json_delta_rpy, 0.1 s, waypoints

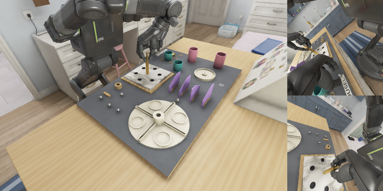R 417 2 1003, 1 -1 -100, -63 -77 0, 8, tips 14 36 124, 24 59 126, 6 58 125, -10 41 57, -22 41 52. L 315 205 934, 0 0 -100, 0 100 0, 30, tips 15 -24 124, 24 -70 125, 6 -69 125, -10 -40 66, -21 -39 60. Base. Camera 841 -497 1341, -51 55 -66, 76 65 -5

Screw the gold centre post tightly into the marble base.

{"right": {"position": {"x": 1.6, "y": -0.9, "z": -0.1}, "rotation": {"roll": 0.5, "pitch": 0.4, "yaw": -33.0}, "grip": 0.00, "thumb": {"thumb_x": 3.5, "thumb_y": 11.1, "thumb_z": -3.1}, "index": {"index_x": -1.5, "index_y": -7.1, "index_z": -2.3}, "middle": {"middle_x": 0.0, "middle_y": -3.3, "middle_z": -1.7}, "ring": {"ring_x": -0.5, "ring_y": 1.3, "ring_z": -1.1}, "little": {"little_x": 0.2, "little_y": 0.4, "little_z": -0.9}}, "left": {"position": {"x": 0.2, "y": -0.7, "z": -0.2}, "rotation": {"roll": 0.1, "pitch": 0.0, "yaw": 0.0}, "grip": 0.30, "thumb": {"thumb_x": 0.2, "thumb_y": -0.4, "thumb_z": 0.1}, "index": {"index_x": 0.0, "index_y": 0.2, "index_z": -0.4}, "middle": {"middle_x": 0.0, "middle_y": -0.2, "middle_z": 0.1}, "ring": {"ring_x": -0.2, "ring_y": -0.5, "ring_z": 0.5}, "little": {"little_x": 0.1, "little_y": 0.2, "little_z": 0.5}}, "base": {"forward": -0.1, "left": -0.1, "turn_left": 0.0}}
